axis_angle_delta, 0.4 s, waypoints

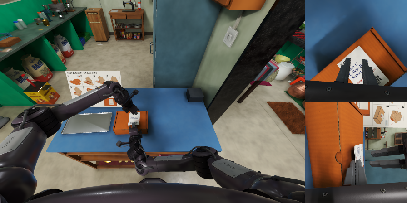R 490 127 895, 92 19 -34, 33 7 94, 0. L 576 127 923, 20 -19 -96, -69 -73 0, 23. Base. Head 0 50. Camera 133 2 1567, 64 0 -77, 0 -100 0

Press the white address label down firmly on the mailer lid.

right position: 0.0 0.0 0.0; rotation: 0.13 0.70 0.71 0.1; gripper: 0.0
left position: 0.0 0.0 -3.6; rotation: 0.57 -0.23 0.79 0.1
base: 0.0 0.0 0.0
